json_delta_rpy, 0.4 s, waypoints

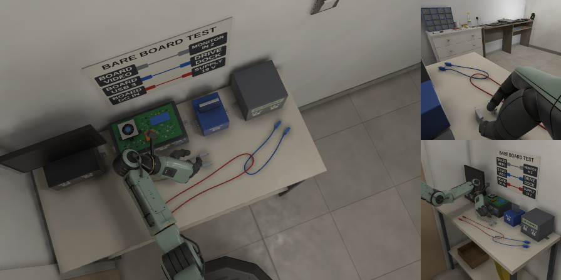R 661 -44 59, 38 -46 -81, -77 -64 0, 11, tips 20 35 149, 20 78 150, 8 52 90, -13 48 80. Camera 354 -27 1418, 25 -7 -97, -28 -96 0

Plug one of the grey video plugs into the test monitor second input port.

{"arm": {"position": {"x": 5.3, "y": -12.3, "z": -8.6}, "rotation": {"roll": 0.2, "pitch": 0.2, "yaw": -7.8}, "thumb": {"thumb_x": -0.1, "thumb_y": -0.5, "thumb_z": 0.3}, "index": {"index_x": -0.3, "index_y": 0.5, "index_z": -0.3}, "middle": {"middle_x": -0.1, "middle_y": 0.0, "middle_z": -0.5}, "ring": {"ring_x": 0.0, "ring_y": 0.0, "ring_z": 0.4}}}
